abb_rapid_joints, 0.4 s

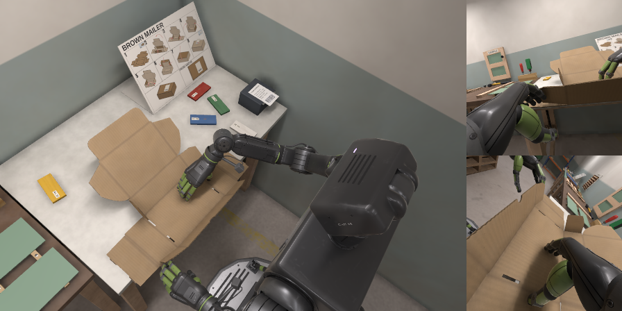R joints 29 25 -36 93 64 -75 -51, 449 -83 815, 7 1 -100, 11 99 2, 96, tips 15 -10 122, 21 104 124, 5 104 125, -13 105 122, -28 102 104. L joints -19 51 -53 123 -76 -58 133, 308 172 818, 64 -32 -69, -76 -33 -56, 66, tips 15 -7 124, 21 -87 125, 4 -87 125, -12 -88 122, -27 -87 110. Torso joints 451. Base. Camera 123 365 1883, 24 -50 -83, -80 -59 13
T_ROB_R: MoveAbsJ [28.6,25.4,-35.5,93.2,63.6,-74.8,-51.2], vmax, fine, tool0;
T_ROB_R: g_MoveTo 96.0;
T_ROB_R: Set_thumb [14.7,-9.9,122.4];
T_ROB_R: Set_index [21.3,103.8,124.5];
T_ROB_R: Set_middle [4.5,104.4,124.6];
T_ROB_R: Set_ring [-12.5,104.8,121.9];
T_ROB_R: Set_little [-28.1,101.9,103.7];
T_ROB_L: MoveAbsJ [-19.1,50.8,-53.5,123.1,-76.3,-58.2,132.8], vmax, fine, tool0;
T_ROB_L: g_MoveTo 65.6;
T_ROB_L: Set_thumb [14.7,-6.5,124.4];
T_ROB_L: Set_index [21.4,-87.0,125.2];
T_ROB_L: Set_middle [4.1,-87.4,125.2];
T_ROB_L: Set_ring [-12.4,-87.8,121.8];
T_ROB_L: Set_little [-27.1,-87.3,109.8];
Set_torso [450.8];
Set_base [0.0,0.0,0.0];

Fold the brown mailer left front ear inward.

T_ROB_R: MoveAbsJ [28.1,25.2,-35.9,91.7,63.9,-74.5,-52.7], vmax, fine, tool0;
T_ROB_R: g_MoveTo 83.9;
T_ROB_R: Set_thumb [13.8,-4.9,123.0];
T_ROB_R: Set_index [21.3,104.2,124.3];
T_ROB_R: Set_middle [5.4,101.4,126.5];
T_ROB_R: Set_ring [-12.5,104.4,122.0];
T_ROB_R: Set_little [-28.4,103.3,102.8];
T_ROB_L: MoveAbsJ [-13.6,36.5,-52.6,121.9,-71.0,-65.1,113.2], vmax, fine, tool0;
T_ROB_L: Set_thumb [14.8,-6.6,124.4];
T_ROB_L: Set_index [21.4,-87.5,125.2];
T_ROB_L: Set_middle [4.1,-87.5,125.3];
T_ROB_L: Set_ring [-12.3,-88.0,121.8];
T_ROB_L: Set_little [-28.0,-89.8,108.9];
